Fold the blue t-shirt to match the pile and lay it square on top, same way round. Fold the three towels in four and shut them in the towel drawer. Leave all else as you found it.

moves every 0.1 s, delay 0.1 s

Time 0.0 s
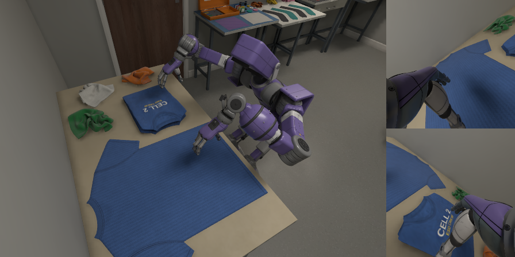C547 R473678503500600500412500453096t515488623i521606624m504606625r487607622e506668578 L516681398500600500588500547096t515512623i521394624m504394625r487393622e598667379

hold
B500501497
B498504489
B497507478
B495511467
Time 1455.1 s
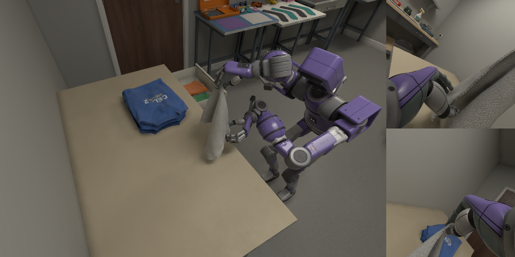C547 R526625423453586517418450529000t510540625i519549625m504553626r487547622e593633469 L541685420403518483482500598041t515481624i521425625m504424625r487424622e619702395

L509498502t500502500i500498500r500498500e504515507
L507500501i500499500m500499500e503512506
L504500500e502507503
Le500503502
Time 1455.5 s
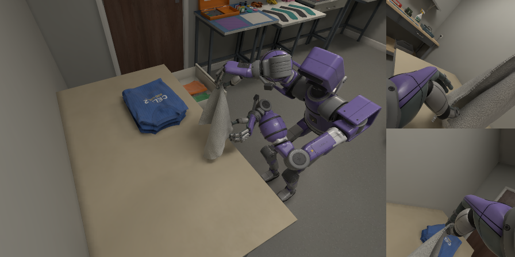C547 R526625423453586517418450529000t510540625i519549625m504553626r487547622e593633469 L544685421403518483482500598046t515484624i521422625m504423625r487422622e621708397

hold
hold
hold
hold
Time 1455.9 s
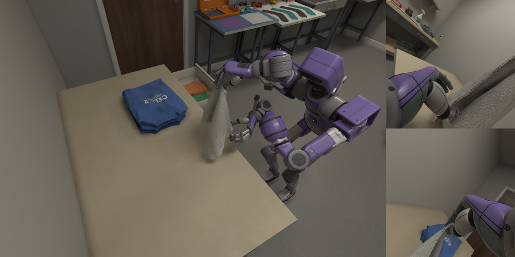C547 R526625423453586517418450529000t510540625i519549625m504553626r487547622e593633469 L545685421403518483482500598046t515484624i521422625m504422625r487421622e621709397

hold
hold
hold
hold
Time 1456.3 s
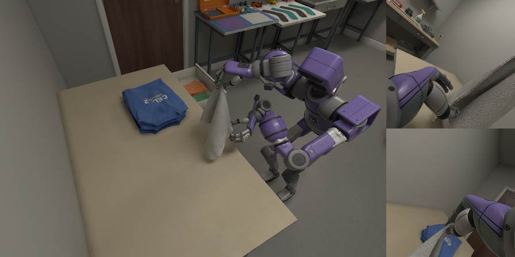C547 R526625423453586517418450529000t510540625i519549625m504553626r487547622e593633469 L545685421403518483482500598046t515484624i521422625m504422625r487421622e621709397

hold
hold
hold
hold
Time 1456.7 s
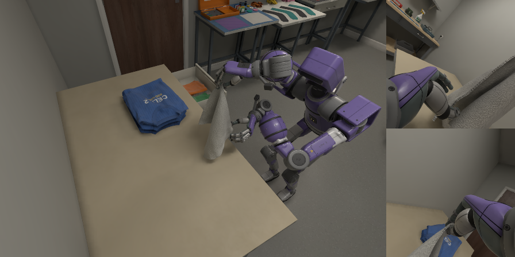C547 R526625423453586517418450529000t510540625i519549625m504553626r487547622e593633469 L545685421403518483482500598046t515484624i521422625m504422625r487421622e621709397

hold
hold
hold
hold
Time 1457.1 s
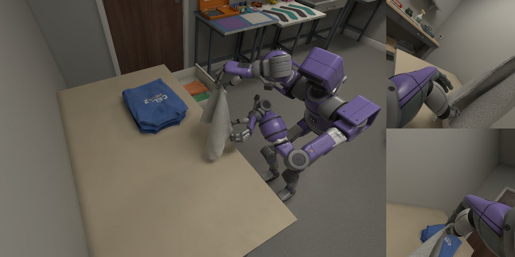C547 R526625423453586517418450529000t510540625i519549625m504553626r487547622e593633469 L545685421403518483482500598046t515484624i521422625m504422625r487421622e621709397

hold
hold
hold
hold
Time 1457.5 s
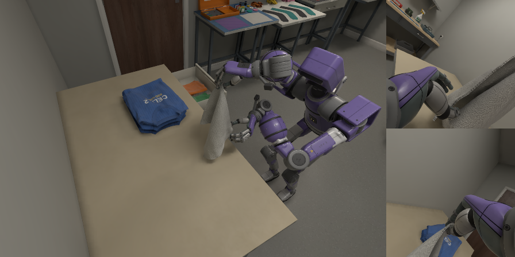C547 R526625423453586517418450529000t510540625i519549625m504553626r487547622e593633469 L545685421403518483482500598046t515484624i521422625m504422625r487421622e621709397

hold
hold
hold
hold
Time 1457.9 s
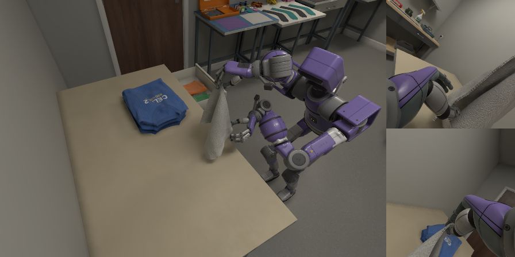C547 R526625423453586517418450529000t510540625i519549625m504553626r487547622e593633469 L545685421403518483482500598046t515484624i521422625m504422625r487421622e621709397

hold
hold
hold
hold
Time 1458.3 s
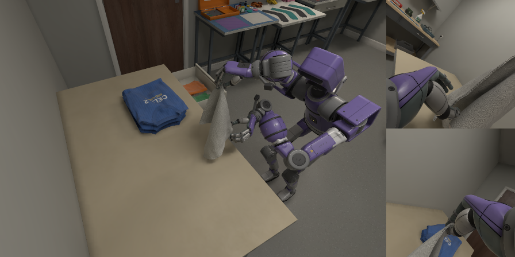C547 R526625423453586517418450529000t510540625i519549625m504553626r487547622e593633469 L545685421403518483482500598046t515484624i521422625m504422625r487421622e621709397

hold
hold
hold
hold
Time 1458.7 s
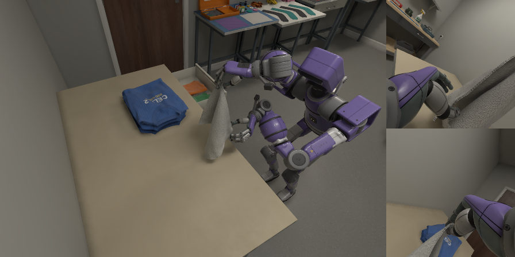C547 R526625423453586517418450529000t510540625i519549625m504553626r487547622e593633469 L545685421403518483482500598046t515484624i521422625m504422625r487421622e621709397

hold
L500501500t500498500i500501500r501504500
L500502500500502500500t500494500i500503500m500502500r501506500e503507502
L499504500500503499500t500499500i500501500m501500500r500504500e505511502
L499505500500504498500t500493500i500504500m500503500r500503500e506512500
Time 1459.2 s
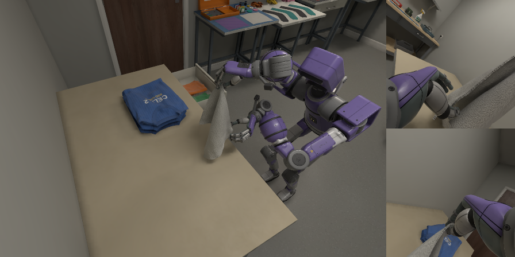C547 R526625423453586517418450529000t510540625i519549625m504553626r487547622e593633469 L545685421403518483483500598045t515483624i521423625m504422625r488424622e621710397

L499505501500505498500t500499500i500502500m500502500r500501500
L499505501500505499500t500499500i500501500m500501500r500503500
L499505500500504499500t500492499i500505500m500503500r500503500
L500504500t500501500i500499500m500501500r500501500
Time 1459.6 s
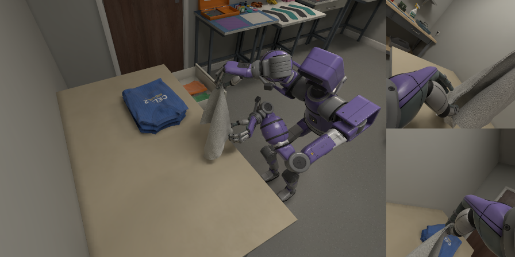C547 R526625423453586517418450529000t510540625i519549625m504553626r487547622e593633469 L544687421403520489489500599037t515478624i521426625m504425625r488427622e623713397

L500501500500501500500t500493499i500504500m500503500r500502500
L500500500500501500500t500503500i500500501r500498500
L500500500i500501500
Lt500504501
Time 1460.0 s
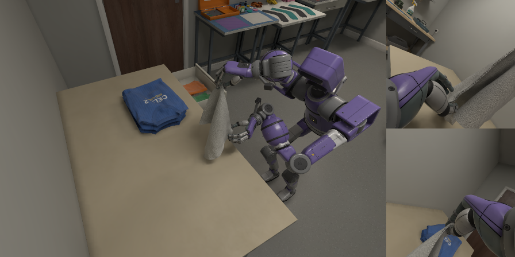C547 R526625423453586517418450529000t510540625i519549625m504553626r487547622e593633469 L544688421402520492492500600030t515474624i521429626m504428625r488430622e624714396

hold
hold
hold
hold
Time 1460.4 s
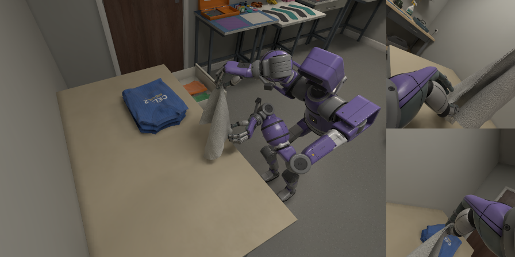C547 R526625423453586517418450529000t510540625i519549625m504553626r487547622e593633469 L544688421402521492492500600034t515478624i521429625m504428625r488428622e624714396

hold
hold
hold
hold
hold
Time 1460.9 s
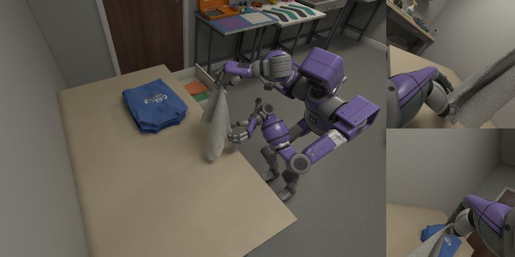C547 R526625423453586517418450529000t510540625i519549625m504553626r487547622e593633469 L544688421402521492492500600034t515478625i521429625m504428625r488428622e624714396

hold
L500500501t500498500i500502500m500503500r500503500
Lt500495499m500501500r500506500
L500500502t500497500m500501500r500503500
L500500502t500496500i500505500m500505500r500505500
L500500503t500497500m500505500
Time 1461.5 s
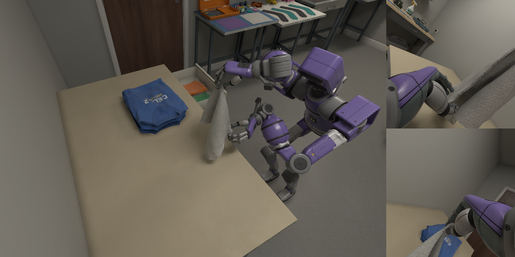C547 R526625423453586517418450529000t510540625i519549625m504553626r487547622e593633469 L544688422402521492492500600029t515474624i521431625m504430625r488432622e624714396

Lt500496500i500505500m500505500r500505500
L499500502t500496500i500504500m500505500
L499500502t500496500i500505500m500505500r500504500
L500500503t500496500m500504500
